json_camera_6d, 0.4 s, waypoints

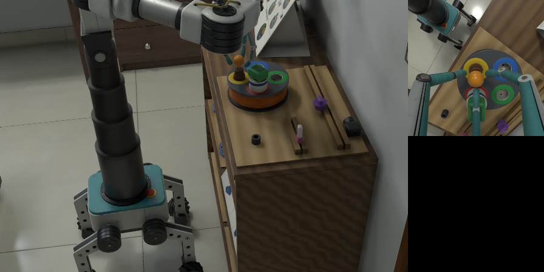R 112 -240 1883, 5 76 64, 98 -16 11, 45, tips 0 -29 200, 25 15 199, -25 15 200. Base. Camera 1174, -5 -76 -64
{"arm": {"position": [0.112, -0.240, 1.883], "rotation": [-0.186, -0.626, 0.757, 0.981, -0.159, 0.110], "gripper": 0.045, "thumb": [0.000, -0.029, 0.200], "index": [0.025, 0.015, 0.199], "middle": [-0.025, 0.015, 0.200]}, "base": [0.000, 0.000, 0.000]}

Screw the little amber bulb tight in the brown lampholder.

{"arm": {"position": [0.112, -0.240, 1.882], "rotation": [-0.850, -0.302, 0.432, 0.524, -0.568, 0.634], "gripper": 0.035, "thumb": [0.000, -0.023, 0.200], "index": [0.021, 0.012, 0.199], "middle": [-0.020, 0.012, 0.200]}, "base": [0.000, 0.000, 0.000]}
